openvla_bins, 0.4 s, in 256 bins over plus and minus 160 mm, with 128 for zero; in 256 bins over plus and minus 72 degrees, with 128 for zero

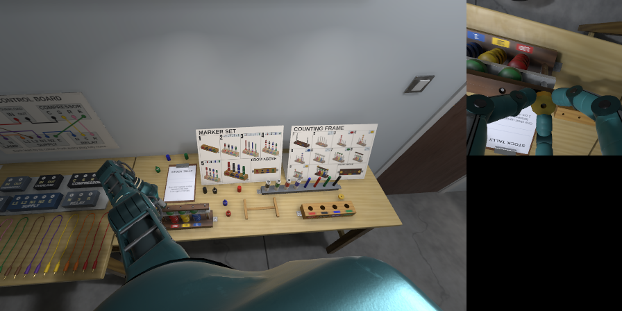R -316 208 818, 1 62 79, -98 -16 14, 21, tips 0 -19 152, 16 9 152, -17 10 152. Base. Head -35 52. Camera 1726, 0 -62 -79

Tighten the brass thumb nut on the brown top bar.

128 129 128 128 128 128 38 128 119 131 139 135 133 116 134 134 128 128 128 128 128
